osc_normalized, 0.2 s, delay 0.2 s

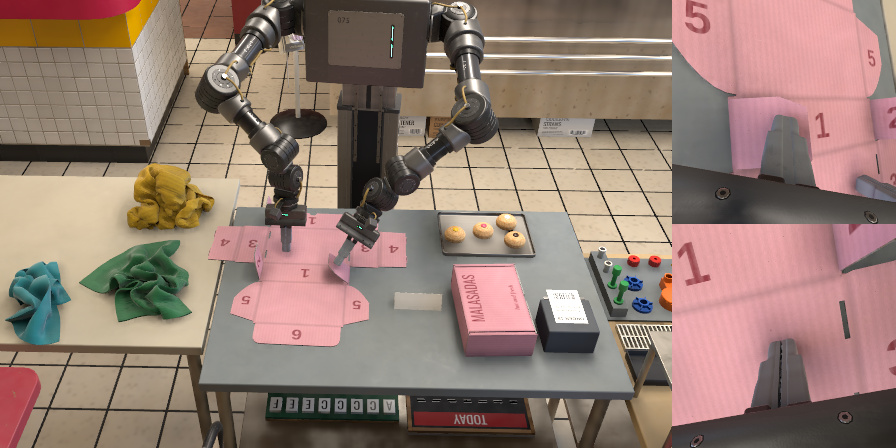R 564 -168 797, 26 2 -96, 8 -100 0, 0. L 643 -10 831, 52 -47 -71, -23 -88 41, 0. Camera 2071 166 2092, -78 -10 -62, -13 99 0

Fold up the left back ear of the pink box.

[0.000, 0.001, 0.000, 0.000, 0.000, 0.001, 0.91, -0.003, 0.045, 0.184, 0.107, 0.006, 0.071, 1.00]
